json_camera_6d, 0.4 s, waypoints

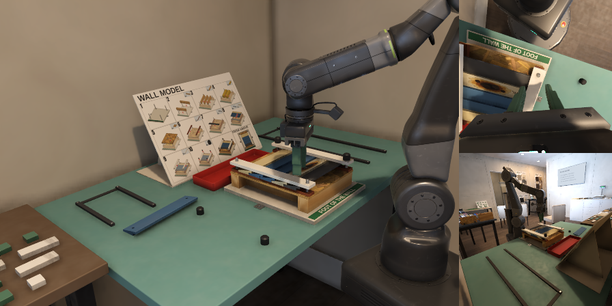R 174 33 1054, 5 93 36, -36 35 -86, 40. Base. Camera 534, -5 -93 -36
{"arm": {"position": [0.174, 0.033, 1.054], "rotation": [0.931, 0.087, -0.356, -0.363, 0.349, -0.864], "gripper": 0.040}, "base": [0.000, 0.000, 0.000]}

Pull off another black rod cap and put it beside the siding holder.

{"arm": {"position": [0.288, -0.021, 1.139], "rotation": [0.930, 0.084, -0.357, -0.363, 0.357, -0.861], "gripper": 0.041}, "base": [0.000, 0.000, 0.001]}
